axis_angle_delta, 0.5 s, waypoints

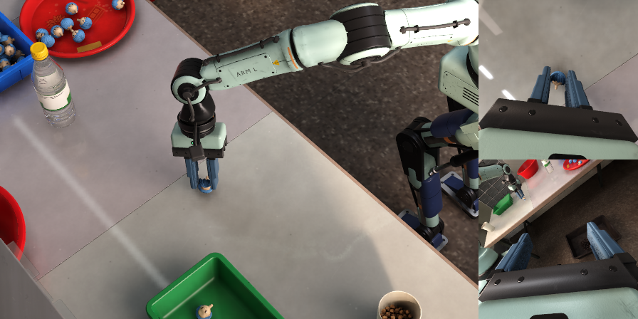R 348 -85 251, 12 90 -41, 91 -27 -32, 94. L 139 733 44, -26 17 -95, 74 66 -9, 28. Camera -554 1200 1333, 44 -35 -83, -66 -75 -3

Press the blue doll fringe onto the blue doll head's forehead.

right position: 0.0 0.0 0.0
left position: 0.0 0.1 -1.3; rotation: 0.96 0.27 -0.01 0.2; gripper: 2.3
